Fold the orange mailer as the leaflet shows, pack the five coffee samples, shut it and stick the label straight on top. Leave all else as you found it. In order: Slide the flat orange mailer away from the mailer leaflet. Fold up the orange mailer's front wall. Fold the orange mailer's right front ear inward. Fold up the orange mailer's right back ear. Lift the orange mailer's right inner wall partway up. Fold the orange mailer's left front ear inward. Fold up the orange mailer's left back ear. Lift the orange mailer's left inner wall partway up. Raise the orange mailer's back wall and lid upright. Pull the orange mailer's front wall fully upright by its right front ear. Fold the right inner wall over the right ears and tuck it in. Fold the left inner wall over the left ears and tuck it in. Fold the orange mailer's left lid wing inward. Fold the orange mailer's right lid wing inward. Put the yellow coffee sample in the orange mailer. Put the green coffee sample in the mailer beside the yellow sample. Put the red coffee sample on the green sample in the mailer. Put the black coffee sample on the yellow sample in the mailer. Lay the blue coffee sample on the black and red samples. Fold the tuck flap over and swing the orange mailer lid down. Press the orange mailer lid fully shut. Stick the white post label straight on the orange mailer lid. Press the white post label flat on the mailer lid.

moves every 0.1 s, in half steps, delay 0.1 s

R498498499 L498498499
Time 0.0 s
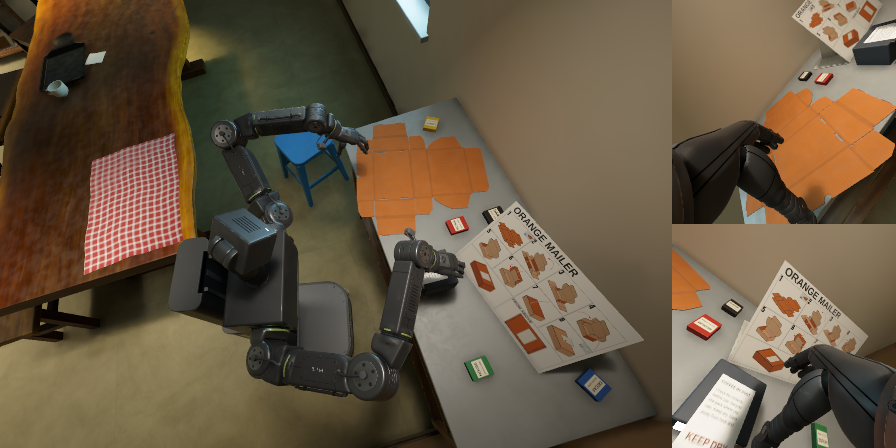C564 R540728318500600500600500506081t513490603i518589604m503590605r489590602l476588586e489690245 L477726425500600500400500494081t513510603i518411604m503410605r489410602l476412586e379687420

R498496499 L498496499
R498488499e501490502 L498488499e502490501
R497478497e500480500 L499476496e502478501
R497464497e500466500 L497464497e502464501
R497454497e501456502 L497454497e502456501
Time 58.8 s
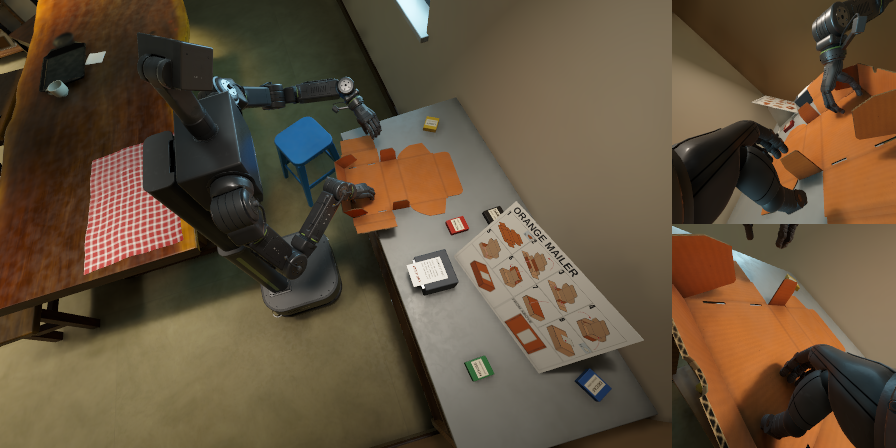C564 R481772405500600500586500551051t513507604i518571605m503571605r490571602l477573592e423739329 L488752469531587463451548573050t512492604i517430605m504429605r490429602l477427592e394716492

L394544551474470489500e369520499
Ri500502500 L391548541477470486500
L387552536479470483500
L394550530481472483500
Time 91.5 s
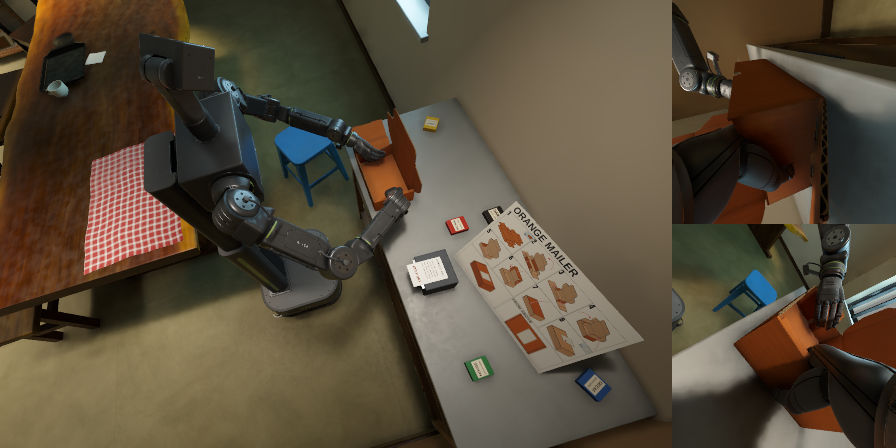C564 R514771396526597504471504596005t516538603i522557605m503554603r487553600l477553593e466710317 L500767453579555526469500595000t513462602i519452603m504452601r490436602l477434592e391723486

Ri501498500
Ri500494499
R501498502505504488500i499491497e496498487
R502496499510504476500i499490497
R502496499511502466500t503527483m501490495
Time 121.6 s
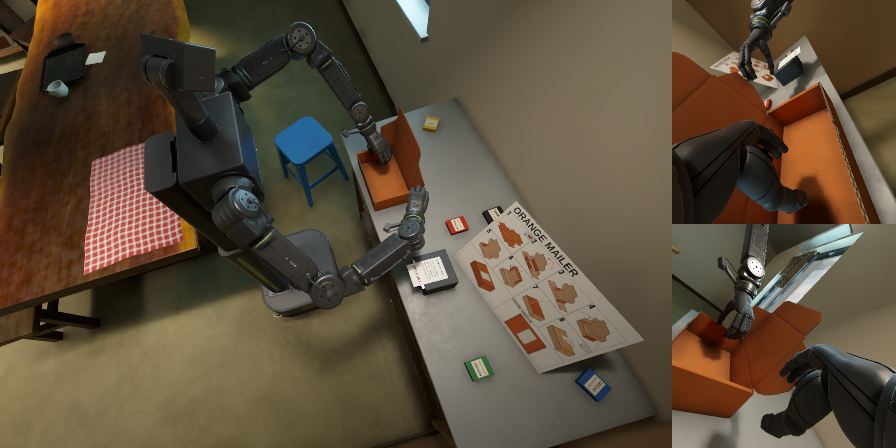C564 R530741380516582555522443579050t513508604i518571606m503571605r489571602l477573592e457710300 L500757435500600499435501576050t512492605i517429605m503429605r490429602l477427591e442661482

R558520498528528490500e490546553 L499596498502492501500e506592486
R543520511524526491500 L494572502e496576495
R515514525517518493500 L494550502e493558498
R491506534 L494538502e492548500
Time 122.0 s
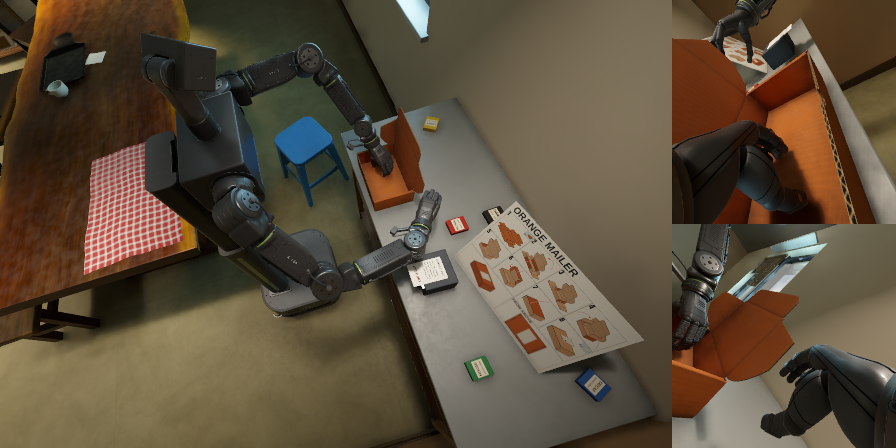C564 R539744381528572563530431566050t513508604i518571606m503571605r489571602l477573592e455717308 L500772435499600500433499574050t512492605i517429605m503429605r490429602l477427591e442674481

R481502528 L496526499e492534500
R488500516
Lm500499501
hold
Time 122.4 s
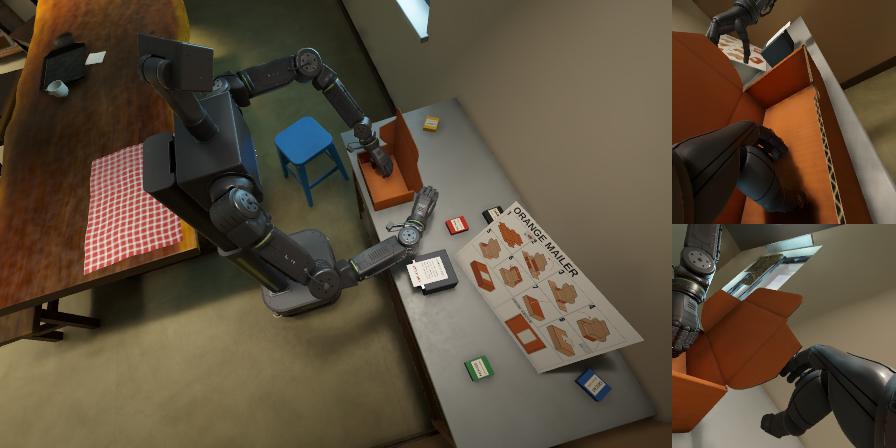C564 R537744385530571564530429564050t513508604i518571606m503571605r489571602l477573592e454718309 L500772435500600500433500574050t512493604i517430605m503430605r490429602l477427591e442676481

Lt501499500
Li500498500
Lt501498500
Lm500498501
R501500504 Li500497501
Lt501497501m499497502
Ri500499499
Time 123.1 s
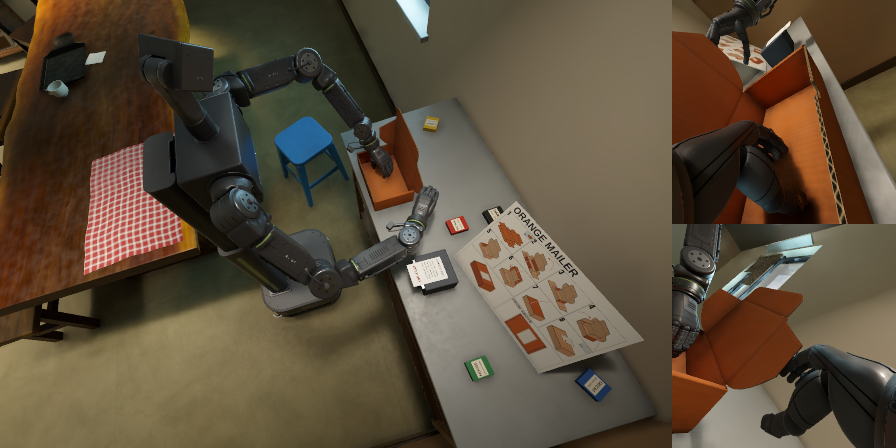C564 R537744385530571564530429564050t513508604i518571606m503571605r489571602l477573592e454718309 L501772435500600500433501574050t512493604i518431605m504430605r490429602l477427591e442677481

hold
Li501496500
Ri500501500 Lt501497500
Re503494495 Lm499496501
Re512482484
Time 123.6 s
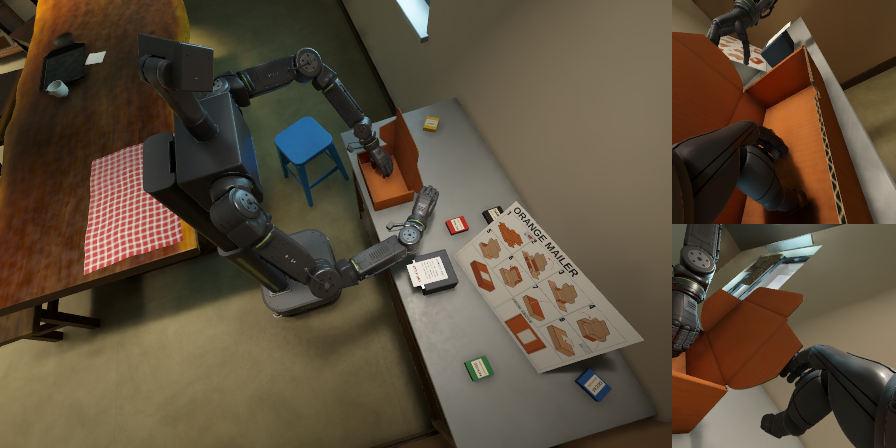C564 R537744385530571564530429564050t512508604i518570605m503571605r489571602l477573592e454718309 L500772435500600500433500574050t512492605i518430605m504430605r490429602l477427591e442677481

Re518470476
Ri500501501e524462473
Ri500502501e524460475 Li501496500
Re521464480
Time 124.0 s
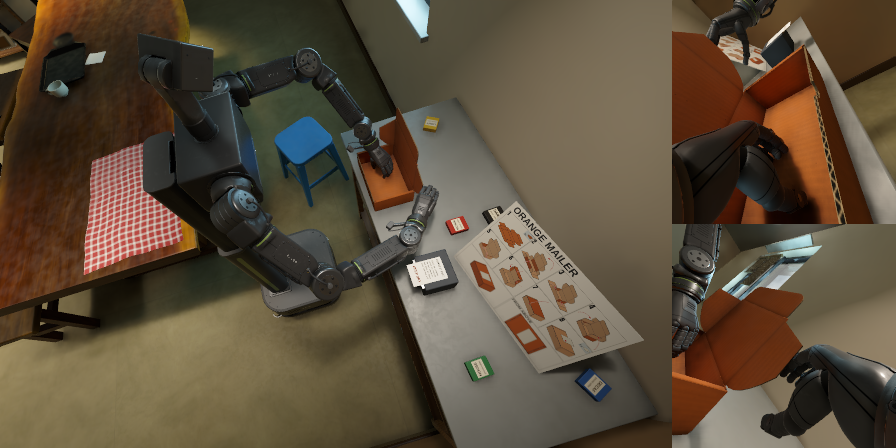C564 R537744385530571564530429564050t512508604i517571606m503571605r489571602l477573592e458713305 L500772435500600500433500574050t512492605i518430605m504430605r490429602l477427591e442677481

hold
hold
R502500501500500500500 Lt501497500i501495500
Ri501499499 Lm499496501
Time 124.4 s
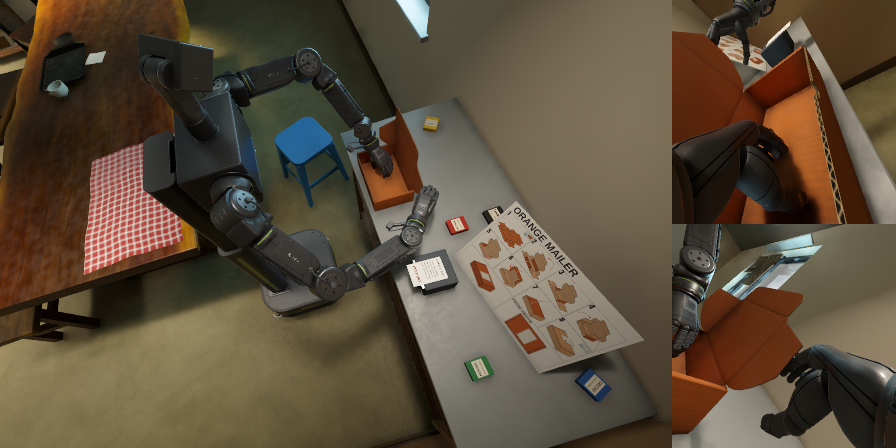C564 R537744385530571564530429564050t512508604i518571605m503571605r489571602l477573592e459710304 L500772435500600500433500574050t512492604i518430605m504429605r490429602l477427591e442677481

hold
Ri500499500
R489500499
R467498495
R445496495e460512461 Lm498496502
R432496500e450518462 Lt501497500
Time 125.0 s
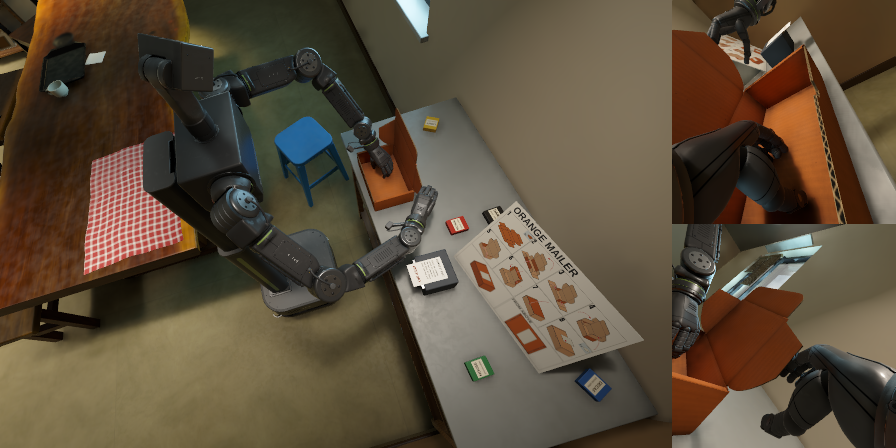C564 R534743385530571564530429564050t512508604i517570606m503571605r489571602l477573592e456711300 L500772435500600500433500574050t513492604i518430605m504429605r490429602l477427591e442677481

R429494512e450520470 Li500495500
R431492530500502500500e459518480
R440490544500506500500i501502499 Li500496500
R452490559500514500500
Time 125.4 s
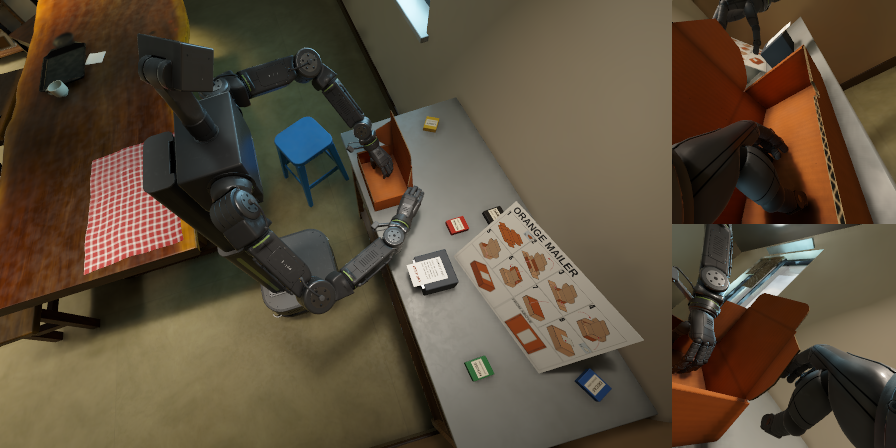C564 R522742387531571563531430564049t512508604i517569606m503571605r489571602l477573592e449714296 L500772435501600500433501574051t512493604i518429605m503430605r490429602l477427591e442677481

R467490567500524500500i502503499 Lt502496500
R483488573502532499500i502505500
R497486571502538499500i502506500 Li500498500m499495502
R510490566500540500500i502506501
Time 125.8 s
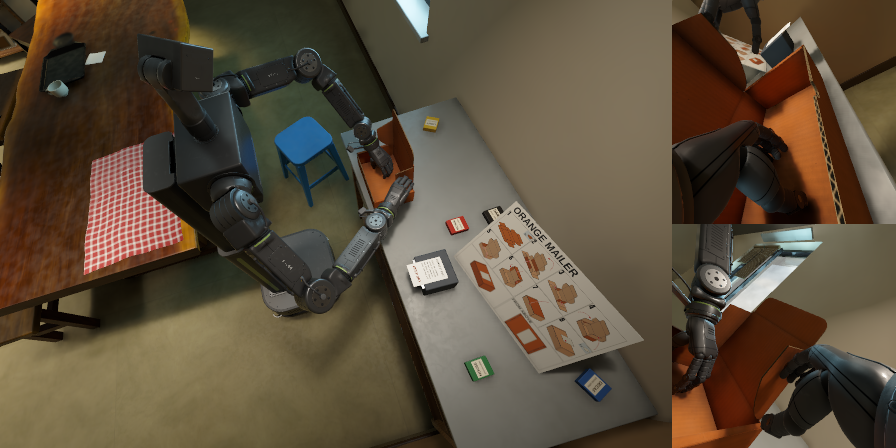C564 R517741398540571558540429558049t512508604i517568605m503571605r489571602l477573592e454711298 L500772435501600500433501574051t512493604i518428605m503430605r490429602l477427591e442677481

R520494557498540501500 Li500499500
R527500546498536501500e527514559
R530502541498532501500 Lt502496501
R533504536498528499500i500503500 Li499500500m500495502
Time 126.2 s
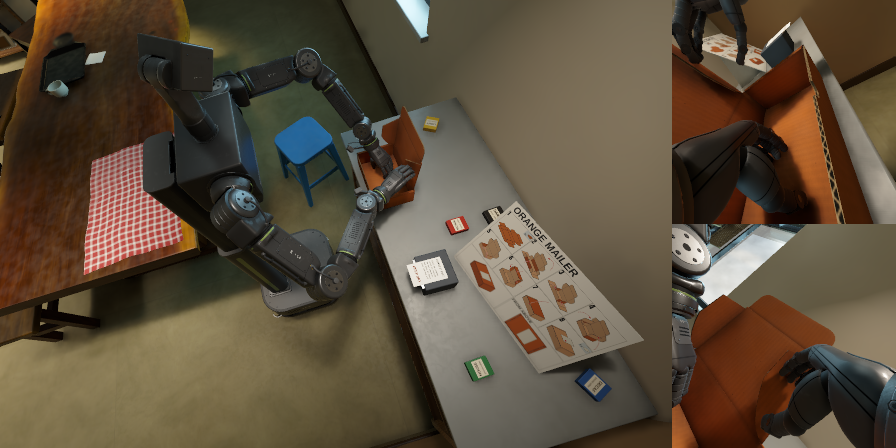C564 R521739406552570548553429547051t512508604i519571605m503571605r489571602l477573592e460712307 L500772435501600500433501574051t512492604i518427605m503430605r490429602l477427591e442677481

R531504529498524499500
R521504517i499502500 Li500501500
Lt502496500
Ri499501500 Lt502497500i501500500m500496502
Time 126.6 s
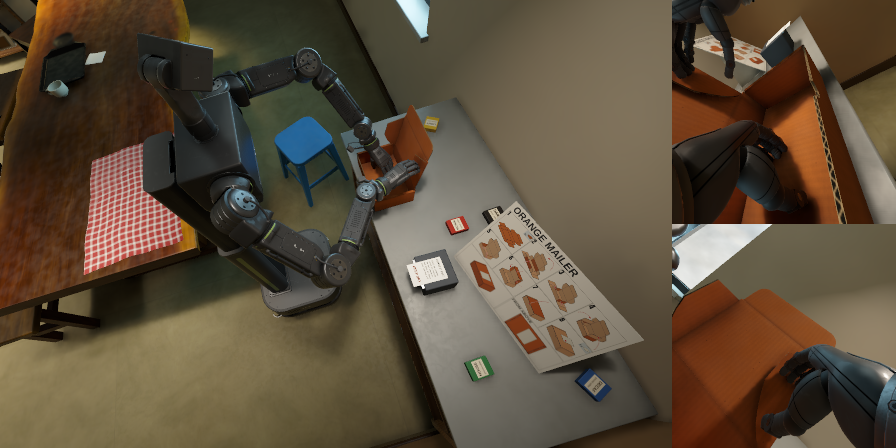C564 R525740411558571541558429540051t512508604i518572605m503570605r489570602l477573592e461714313 L501772435500600500433500574051t513492605i517427605m503429605r490429602l477427591e442676481

Lt500495500i500503500m500500501
Ri499500500r501501500 Lt500490499i500505500m500502500
Li500506500m500503500
Ri500499500 Lt500491499i500505500m500502500
Rr500502500 Lt500493500i500504500
Lt500495500i500503500m500501500
Lt500496500
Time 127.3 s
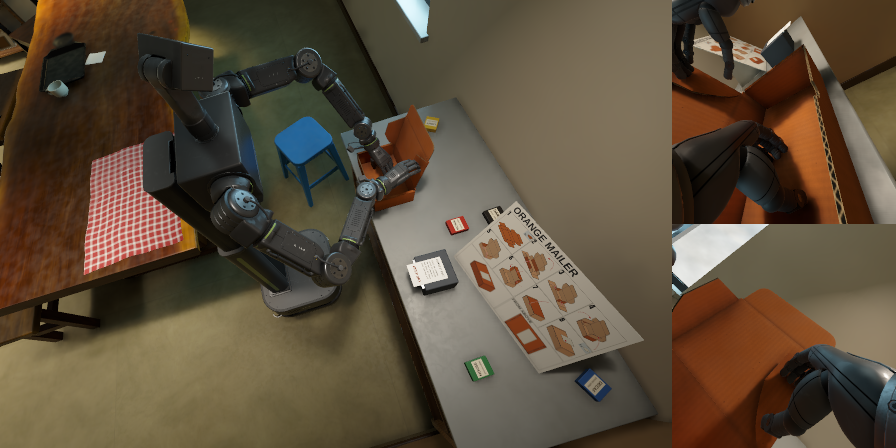C564 R525740411558570540558429540050t512508604i518572605m503570605r490570602l477573592e461714313 L501773435500600500432500574050t512492604i518428605m503430605r490429602l477427591e442677481

Ri500499500 Lt500497500i500502500
Lt500498500
Rr499502500 Lm500500501
R493502496
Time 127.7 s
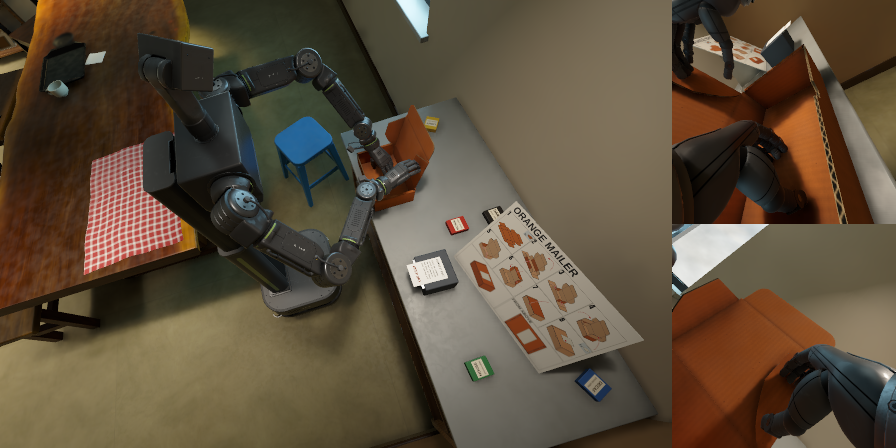C564 R525740411558570540558429540050t512508604i518571605m503570605r490571602l477573592e461714313 L501773435500600500432500574050t512492604i517429605m503430604r490429602l477427591e442677481

R470502481500496500500
R449502466501492502500m500501501 Lt500498501
R434502458501488502500r500499500 Li500501501
R431502453500484500500
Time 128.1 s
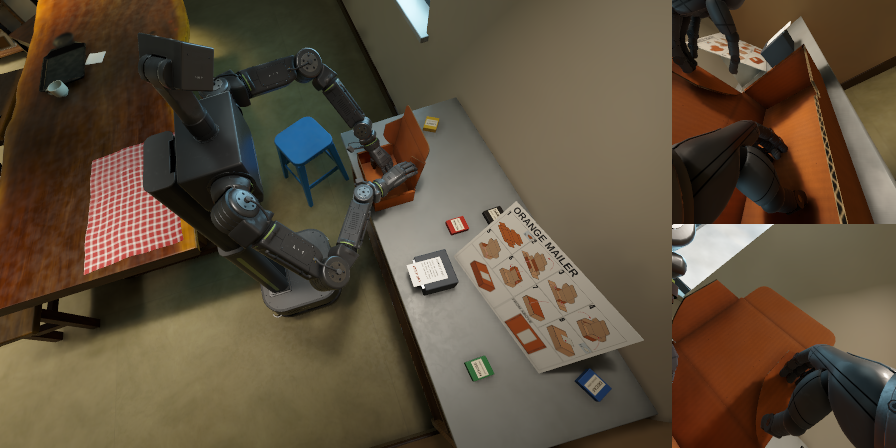C564 R520740407557571542557429542050t512508604i518570605m503571606r489572602l477573592e458713306 L501773435500600500432500574050t512492604i517429605m503430605r490429602l477427591e442676480

R434506448500474500500m500499499 Lt500499500i500501500
R439506444500466500500
R444508441500462500500 Lt500498500
R450508448500464500500
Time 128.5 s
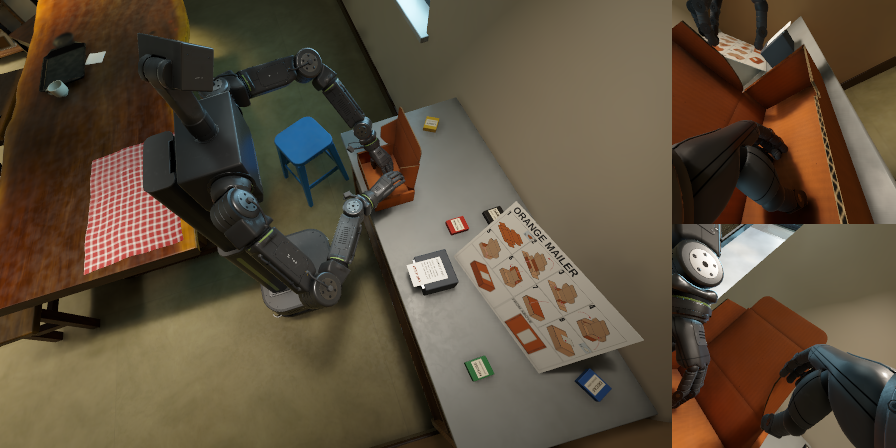C564 R508740398550570550550429550050t512508604i518570605m503570605r489571602l477573592e452708293 L501773435500600500432500574050t512492604i517429605m503430605r490429602l477427591e442676481

R467506465498476501500 Lt500498500
hold
hold
R499502502
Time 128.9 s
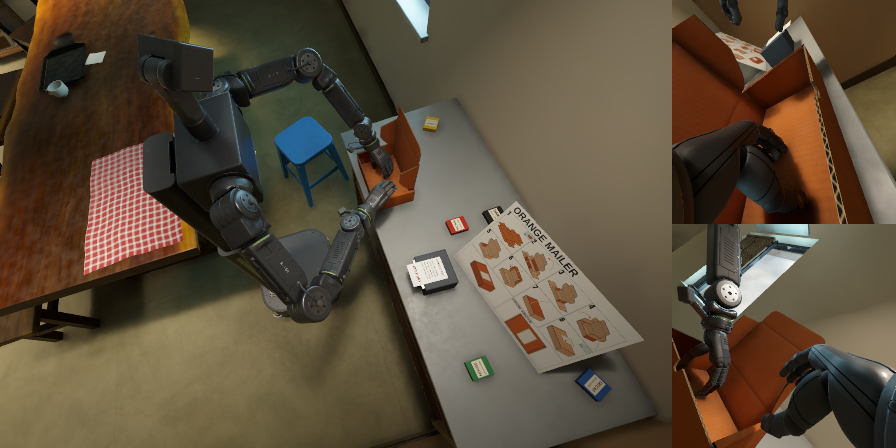C564 R503741392543571556543429556050t512508604i518570605m503570605r489571602l477573592e448706288 L501773435500600500432500574050t512492604i517429605m503430605r490429602l477427591e442677481

hold
hold
Le490526507
Le483536513
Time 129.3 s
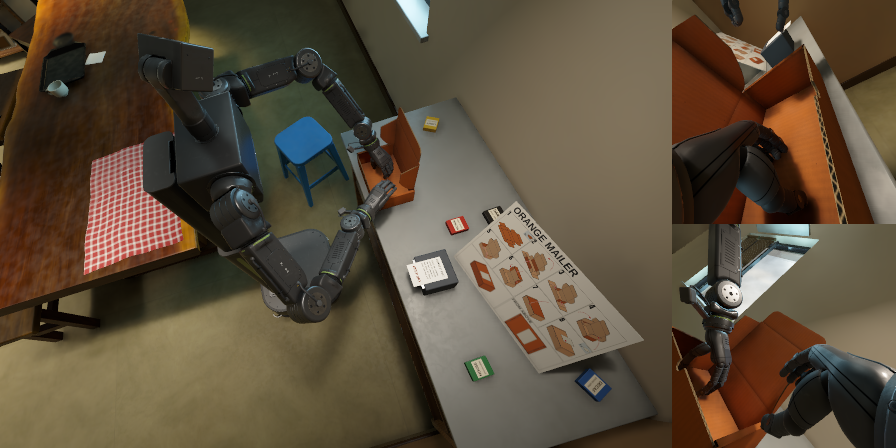C564 R503741392543571556543429556050t512508604i518570605m503570605r489571602l477573592e448706288 L501773435500600500432500574050t512492604i517429605m503431605r490429602l477427591e442677481

Le472548520
Le467556522
Le462566521
Le455574519
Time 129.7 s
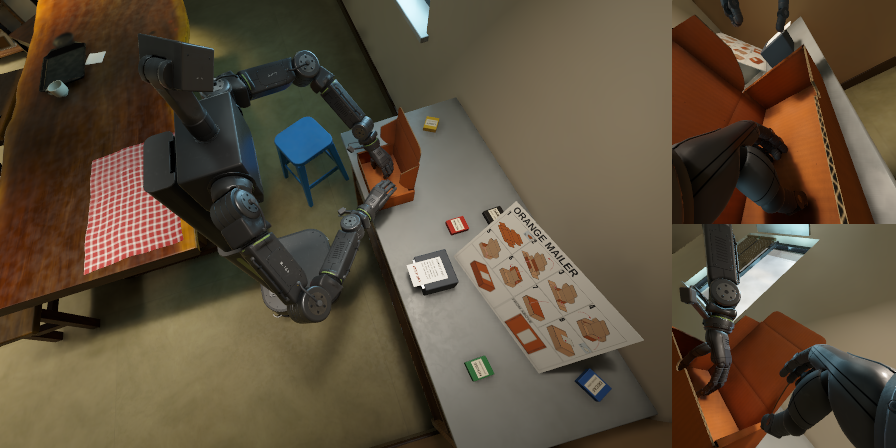C564 R503741392543571556543429556050t512508604i518570605m503570605r489571602l477573592e448707288 L501773435500600500433500574050t512493604i517429605m503431605r490429602l477427591e437684485

Le453584511
Le449588504
Le447590496
Lt500498501e449590487
